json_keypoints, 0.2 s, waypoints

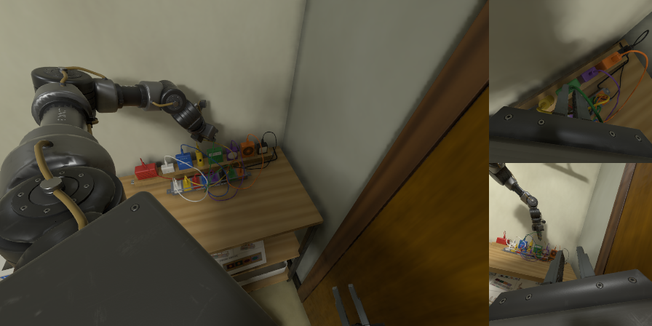R 360 -25 168, 50 78 38, 62 -62 48, 25. L 518 614 161, 48 12 -87, 24 -97 0, 9. Base. Head 43 46. Camera 110 55 729, 51 47 -72, 68 -74 0
{"right": {"points": [300.3, -118.4, 122.5, 346.4, -10.7, 156.8, 374.1, -38.8, 178.2]}, "left": {"points": [459.8, 599.9, 264.6, 521.6, 599.9, 160.7, 514.4, 628.4, 160.6]}, "base": [0.0, 0.0, 0.000], "head": [0.743, 0.805]}

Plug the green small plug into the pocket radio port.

{"right": {"points": [300.2, -118.6, 122.4, 346.2, -10.9, 156.8, 373.9, -39.0, 178.2]}, "left": {"points": [459.0, 600.5, 246.2, 519.9, 605.2, 142.4, 515.1, 624.7, 142.4]}}
